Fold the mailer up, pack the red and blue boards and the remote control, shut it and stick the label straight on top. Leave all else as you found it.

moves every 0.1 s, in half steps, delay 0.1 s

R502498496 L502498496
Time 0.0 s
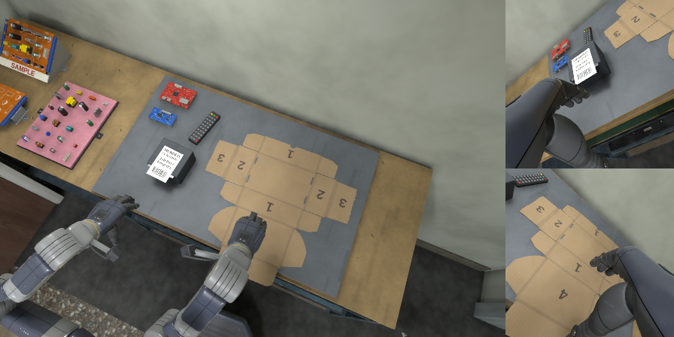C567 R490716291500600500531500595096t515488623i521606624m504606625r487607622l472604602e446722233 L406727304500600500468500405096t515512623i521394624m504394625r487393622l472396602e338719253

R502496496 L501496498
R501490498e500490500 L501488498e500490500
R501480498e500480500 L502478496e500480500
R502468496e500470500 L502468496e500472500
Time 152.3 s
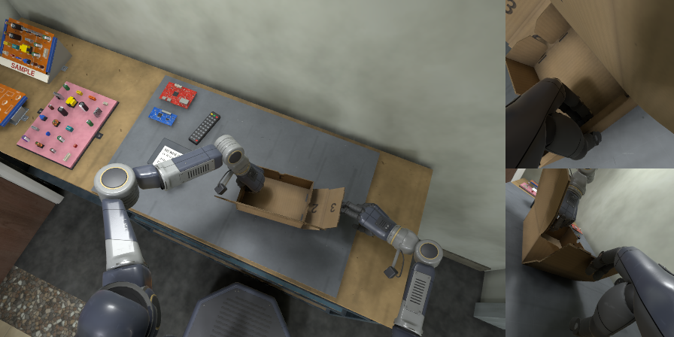C567 R570749316454581537437442551063t515509624i523587626m506586625r490540566l479539559e584727218 L490759342474596511410472535004t514467624i517448624m502448623r490457556l478458551e415684316

R448496524514476522500t500497500i500499500m500499500r500500501l500500501e492498549
R450496525512476521500m500504500r500500502e493492556
R451498527511474519500m500507501r500500502l500500502
R449502527508472515500i501503500m500503501
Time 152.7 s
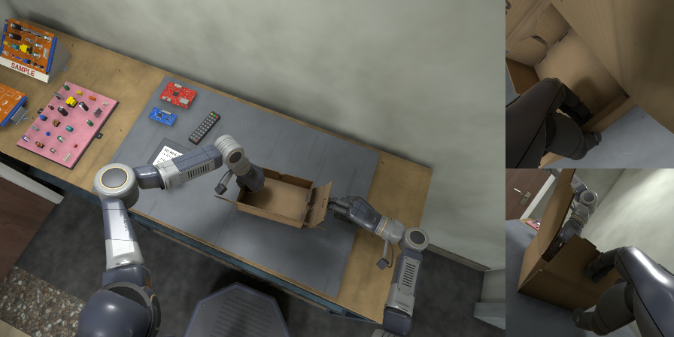C567 R558747321435568535440427533057t515512625i523584626m506584625r490540566l479539559e583725230 L490759342474596511411472535004t514467624i517448624m502448623r490457556l478458551e415684316

R449502527505474509500i501503500
R450500525501478503500m500499500
R452498521498484495500
R452498517495492487500
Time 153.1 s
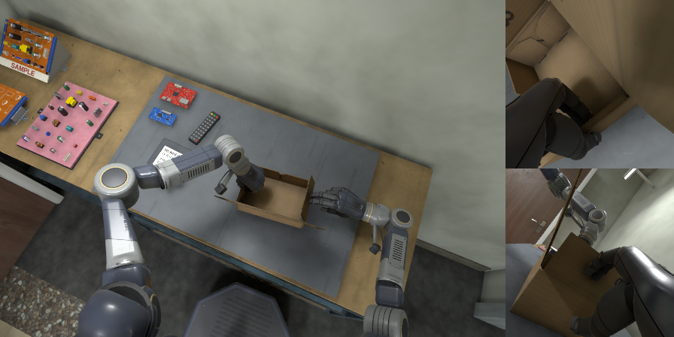C567 R547747326426563524440423519062t515509625i524585626m506585626r490540566l479539559e580721243 L490759342474596510411472535004t514467624i517448624m502448623r490457556l478458551e415684316

R453500515494496479500m500501500
R459502511493498477500i500499500m500502500e508494497
R476502508m500502500
R491504505498502495500
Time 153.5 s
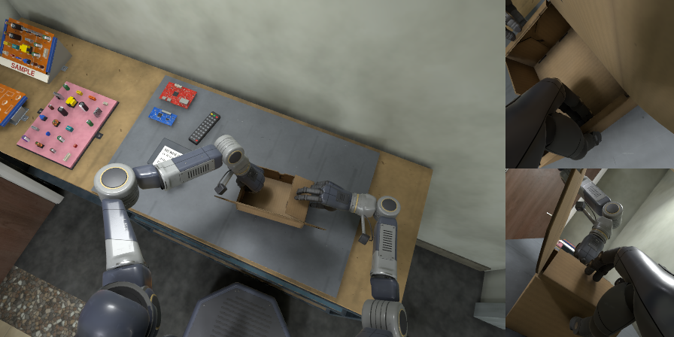C567 R538747329435574519429432520063t515508625i524586626m506585625r490540566l479539559e580720244 L490759342474596511410472535004t514467624i517448624m502448623r490457556l478458551e415684316

R496504503
hold
R499504502498500499500t499500500i500497500m500496501
R496508503496500489500i500496500
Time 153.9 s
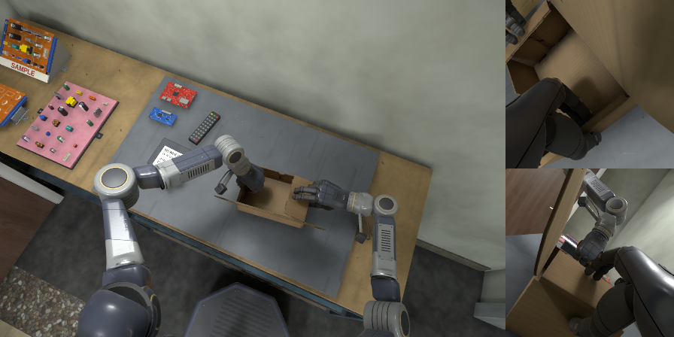C567 R538747329436575519428433521064t515507624i524586626m506586625r490540566l479539559e581720243 L490759342474596511410472535004t514467624i517448624m502448623r490457556l478458551e415684316

R494514504493500477500i500496500m500495500
R495516502492500471500i500495500m500495500
R496514503491500473500i500495500m500494500
R499510502494500484500t501508500i499497500m500496499r500500499
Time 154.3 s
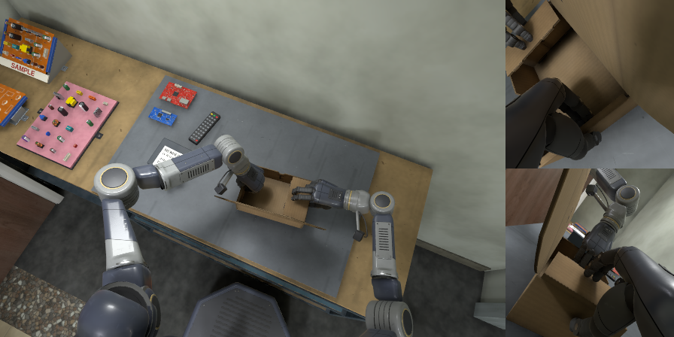C567 R538750329449585515418447524060t515507624i524581626m506583626r490540566l479539559e583718244 L490759342474596510410472535004t514467624i517448624m502448623r490457556l478458551e415684316

Rr500501498l500500499
Rl500500498
Rt500507499i500495499m500496499r500500498
R499500502499500497500
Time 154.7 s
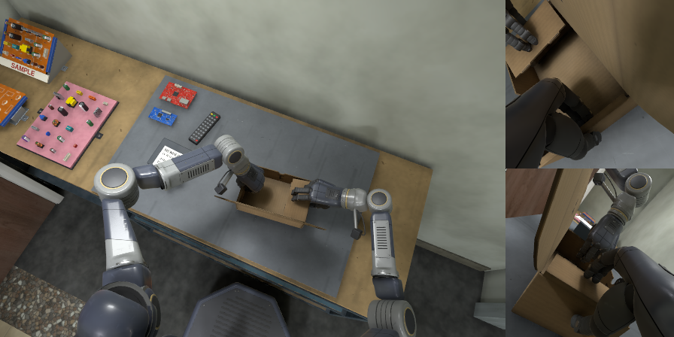C567 R538751329453587514416451524054t515512625i523580626m507581625r490541564l478539558e583717244 L490759342474596510410472535004t514467624i517448624m502448623r490457556l478458551e415684316

R499504502497500488500m500495500r500500499
R499510502494500479500t500506500i500495500m500495500e513482506
R499512502493500474500t500506500
R499512502493500474500t500505500i500495500m500496500
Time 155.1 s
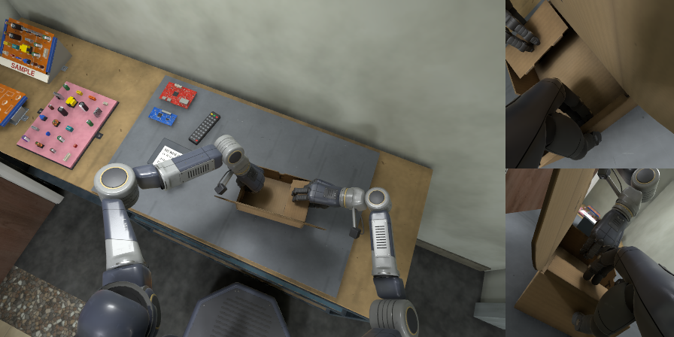C567 R538752329463592511411461526045t515516624i524576625m507577625r490540563l478539557e585714245 L490759342474596511410472535004t514467624i517448624m502448623r490457556l478458551e415684316

R499510502496500485500t500505500i500495500m500496500
Rt500505500i499495500m500496500
Rm500496500
Rt500505499i499495499m500496499
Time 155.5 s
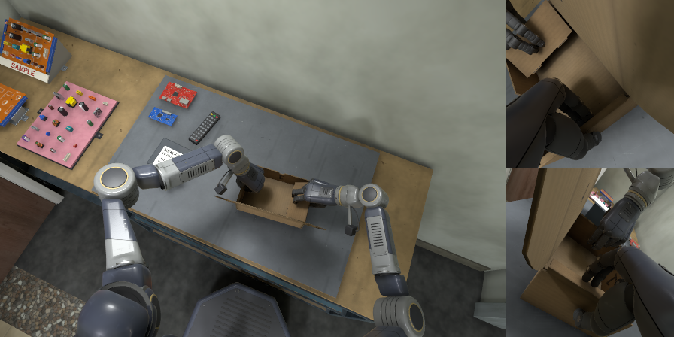C567 R539753329472596509408471526038t515520624i524572625m507573625r490541563l478539557e586713246 L490759342474596511410472535004t514467624i517448624m502448623r490457556l478458551e415684316

R499502502498500499500t500506499i500495499
R499506502496500489500i500495499
R499510502494500479500t500506499m500498500
R499510502493500474500
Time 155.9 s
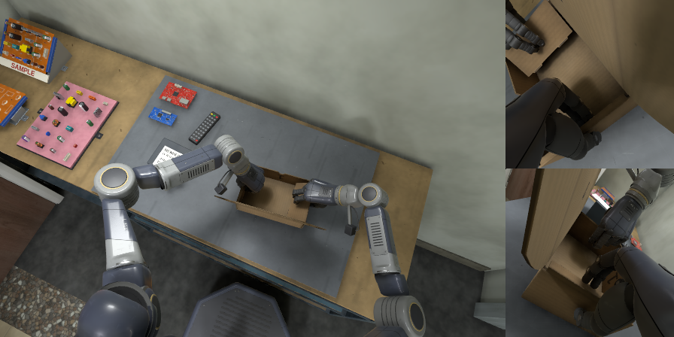C567 R539754329477597507407476527033t515522624i523569625m507570624r490541563l478539557e586711247 L490759342474596511410472535004t514467624i517448624m502448623r490457556l478458551e415684316

R500512500492500471500t500505500i500496500m500498500
R500510500494500479500t500506500i500496500m500497500r500500499l500501499
hold
Rt500506499i500495499m499496499
